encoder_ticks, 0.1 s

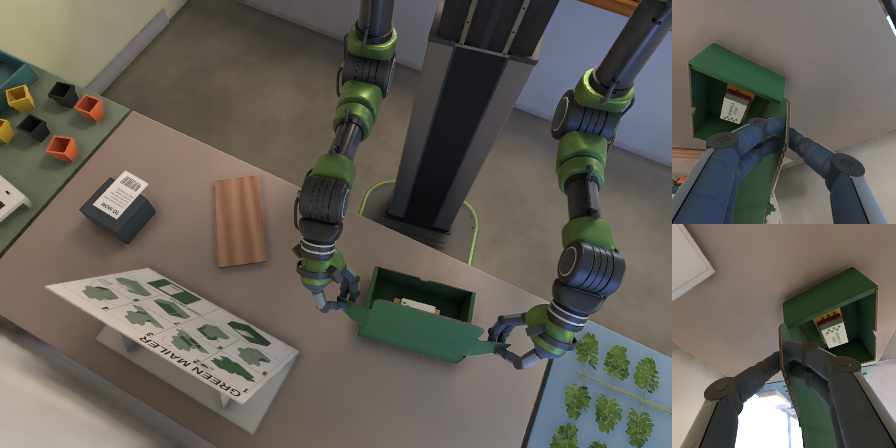R joints -2 -1 105 3 -56 -145, 559 -136 1037, 18 43 -88, -92 39 1, 0, tips 0 -6 145, 12 6 146, -12 9 147. L joints 2 -3 106 6 -56 -149, 553 172 1036, 19 -42 -89, 91 42 0, 0, tips 0 6 144, 12 -6 146, -12 -9 146. Torso joints 826. Base. Camera 820 -75 1936, -42 -13 -90, -30 95 1
2020,2034,3239,2088,1407,398,0,0,-6,145,12,6,146,-12,9,147,2076,2018,3254,2116,1408,356,0,0,6,144,12,-6,146,-12,-9,146,826,0,0,2048

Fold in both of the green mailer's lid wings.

1965,1997,3277,1912,1393,625,0,0,24,125,12,-16,132,-12,-17,133,2021,1981,3292,1938,1400,593,1,0,-23,124,12,15,133,-12,15,133,826,0,0,2048
